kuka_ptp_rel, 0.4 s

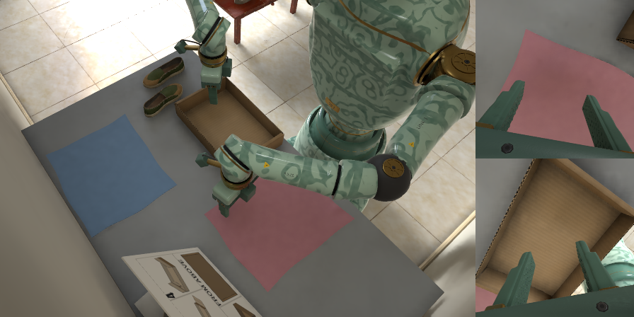R joints 110 41 -89 111 -121 114 -104, 482 -165 142, -2 0 -100, -69 -73 1, 50. L joints 100 19 -86 70 121 -110 10, 613 106 78, 0 -1 -100, -97 -22 1, 70. Torso joints 211. Base. Camera 862 418 926, -33 -41 -85, -80 60 2

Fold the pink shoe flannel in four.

R: PTP_REL {A1 -1.19, A2 -7.92, A3 -0.09, A4 -0.77, A5 -0.37, A6 -1.79, A7 1.27}
L: PTP_REL {A1 0.73, A2 1.51, A3 -1.61, A4 0.68, A5 0.35, A6 1.59, A7 9.90}
L: GRIP(50.4)
